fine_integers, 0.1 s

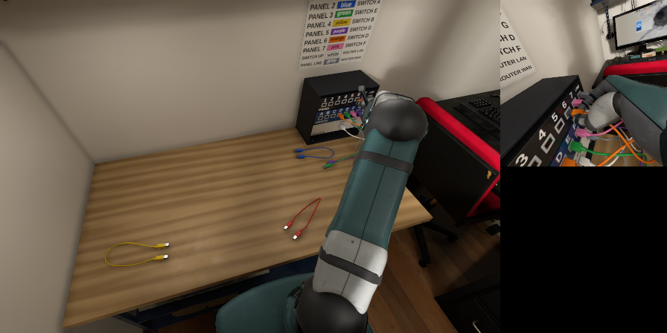R 692 -493 1020, 85 0 -53, 4 -100 6, 2, tips 16 35 124, 16 59 125, 7 45 63. Base. Head -15 49. Camera 15 153 1562, 64 -17 -75, -26 -97 0
69201,-49321,102007,27188,954,15059,176,1562,3492,12411,1650,5851,12506,678,4485,6310,0,0,0,-2585,8504

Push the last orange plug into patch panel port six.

69684,-48662,102201,27194,1037,15095,0,1711,4754,12009,1828,4609,12051,673,4485,6366,2,0,-4,-2582,8500
